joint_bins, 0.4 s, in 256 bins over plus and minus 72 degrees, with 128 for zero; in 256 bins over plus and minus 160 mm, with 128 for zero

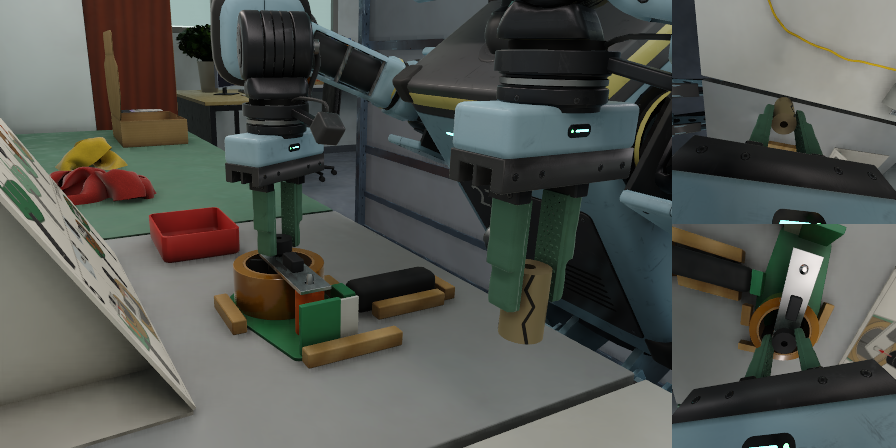R joints 149 12 -101 96 -68 82 140, 472 8 79, 0 1 -100, 85 52 0, 31. L joints 154 70 -93 126 -69 102 -27, 397 314 131, 1 0 -100, 100 7 1, 29. Torso joints 259. Base. Camera 656 579 279, -39 -87 -29, -91 40 1

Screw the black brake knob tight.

128 128 128 128 128 128 128 105 128 128 128 128 128 128 128 0 128 128 128 128
